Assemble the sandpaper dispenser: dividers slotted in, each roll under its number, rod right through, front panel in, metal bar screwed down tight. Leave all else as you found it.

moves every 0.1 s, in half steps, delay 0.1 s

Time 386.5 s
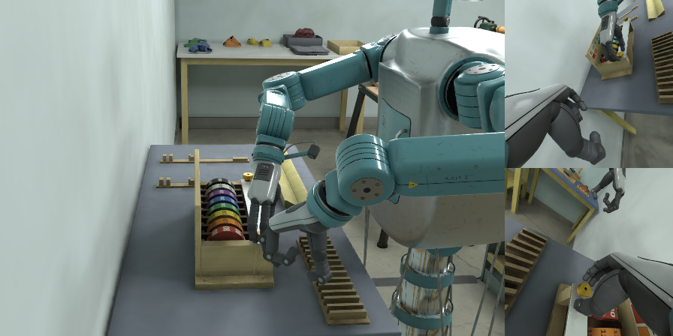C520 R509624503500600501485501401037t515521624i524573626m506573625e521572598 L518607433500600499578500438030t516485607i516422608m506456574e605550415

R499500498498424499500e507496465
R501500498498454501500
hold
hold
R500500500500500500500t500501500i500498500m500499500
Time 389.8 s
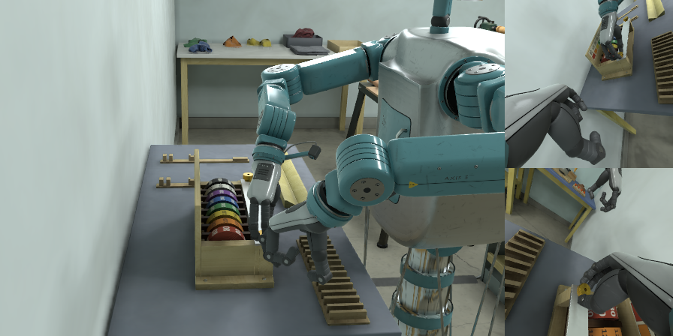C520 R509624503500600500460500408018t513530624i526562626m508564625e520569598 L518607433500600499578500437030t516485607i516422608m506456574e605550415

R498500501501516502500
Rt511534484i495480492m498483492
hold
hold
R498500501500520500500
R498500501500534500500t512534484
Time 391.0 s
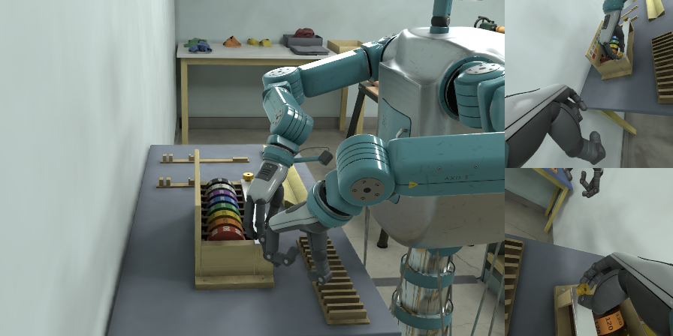C520 R509624503500600499440499420017t512530624i526562626m507563625e521571596 L518607433500600499578500437030t516485607i516422608m506456574e605550415

R498500501502534499500
R498500501500528500500
hold
Rt514535483
R496500501502502499500
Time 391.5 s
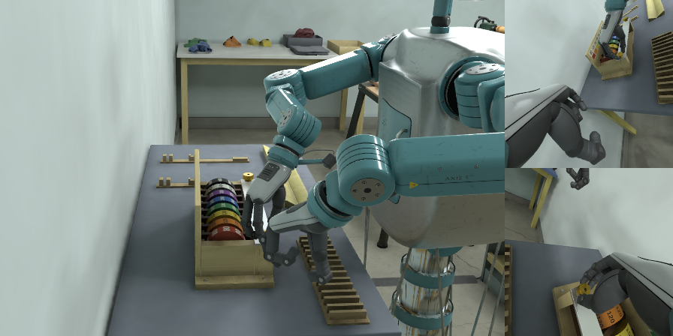C520 R509624503500600499428499430018t514530624i525562626m507563625e521572594 L518607433500600499578500437030t516485607i516422608m506456574e605550415

hold
hold
R497500503500520500500
R497500503500536500500e506500477
R496500501502528499500
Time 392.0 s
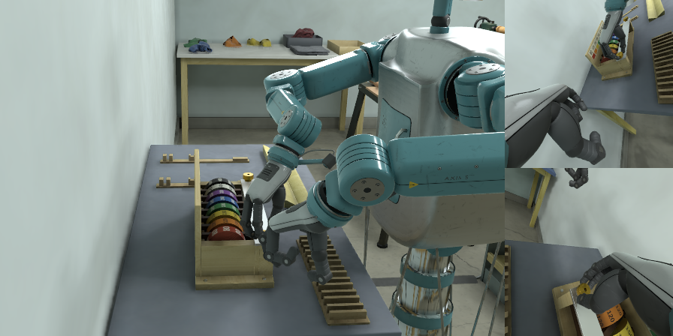C520 R509624503500600499422499437018t514530624i526562626m507563625e522572592 L518607433500600499578500437030t516485607i516422608m506456574e605550415

hold
Rt515536483i495480492
hold
hold
R497500503500522500500
R497500503500538500500
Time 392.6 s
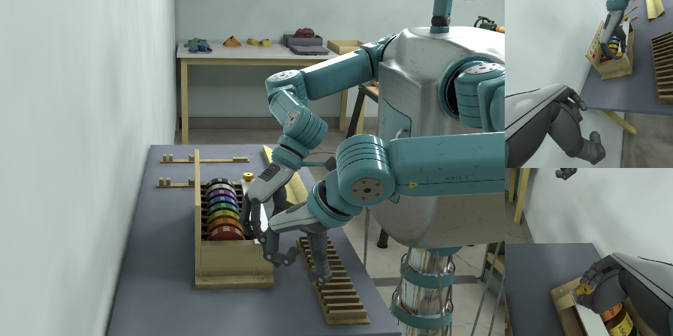C520 R509624503500600499417500444017t514530624i526561626m507563625e523572590 L518607433500600499578500437030t516485607i516422608m506456574e605550415

R496500501502530499500
Rt516536482i494480491m498482491
R497500503
hold
Rt518536482i497480492
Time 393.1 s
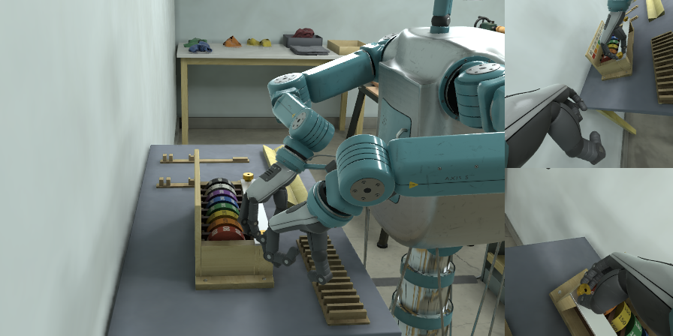C520 R509624502500600499410500457018t513530624i523562626m507563625e524573587 L518607432500600500578500437030t516485607i516422608m506456574e605550415

Rt510520494i499490497m499491497
Rt499500500i501500500m501500500
Rt500499500i499501500m500501500
Rt500499500i499502500m500501500
Rt502499500i499502500m500502500
Rt501498500i499503500m500503500
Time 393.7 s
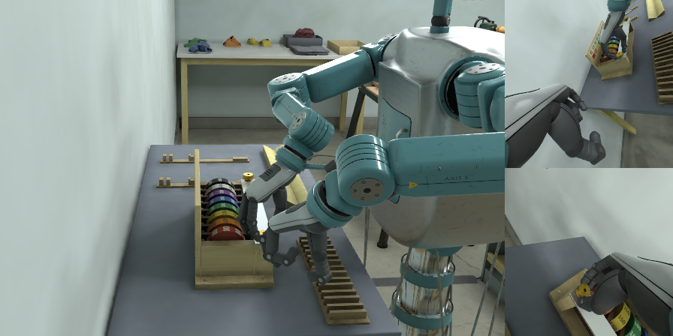C520 R509624503500600500409500458023t512527624i524564626m507565625e524573587 L518607433500600499578500437030t516485607i516422608m506456574e605550415

Rt502493500i499509500m500508500
Rt502492500i499510499
Rt502495500i500506499
Rt501499500
hold
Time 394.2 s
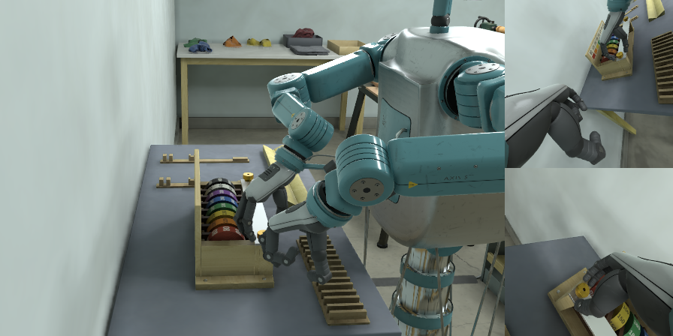C520 R509624503500600500409500459038t515520624i523573625m507573625e524573587 L518607433500600499578500437030t516485607i516422608m506456574e605550415

hold
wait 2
R500500500500460500500
R500500500500420500500e478484554
R499500502500404500500
R500500500500404500500
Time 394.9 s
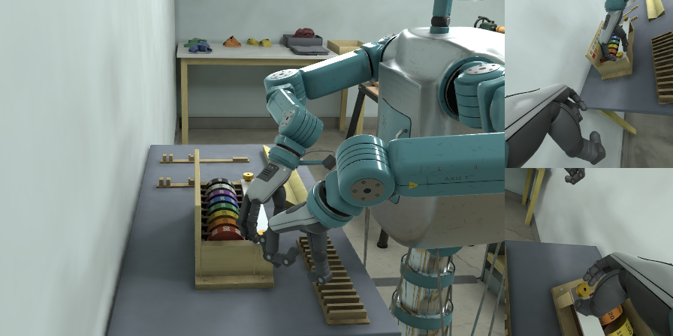C520 R509624503500600501436501423038t515520624i523573625m507573625e521571595 L518607433500600499578500437030t516485607i516422608m506456574e605550415

R501500498498408499500e489474526
R499498498498414499500
R498498501498418501500
R498498501498420501500
R500500500500428500500
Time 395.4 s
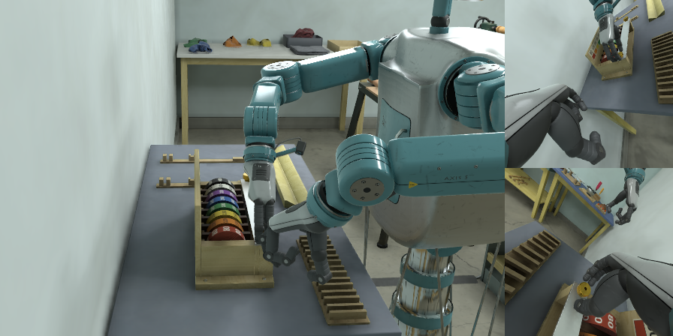C520 R508624503500600500509500400038t515520624i523573625m507573625e520568596 L518607433500600499578500438030t516485607i516422608m506456574e605550415

R501500498499458498500
hold
R501500502500498500500
hold
R500500500t500502500m499499500
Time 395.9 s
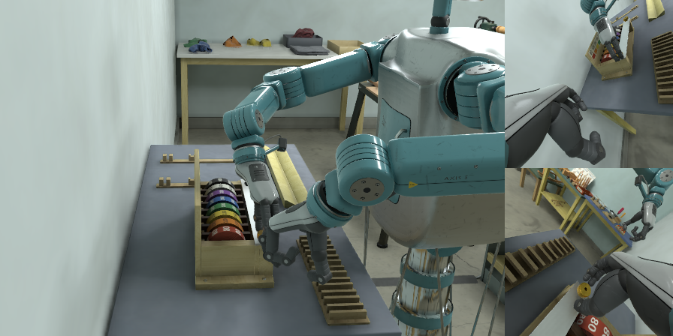C520 R509624503501600500528500404038t515520624i523573625m507573625e521570593 L518607433500600499578500437030t516485607i516422608m506456574e605550415

Rt500506500i500496500m499495500
hold
Rt500505500m500495500
Rt500504500i500496500m500495500
Rt500504500m500495500
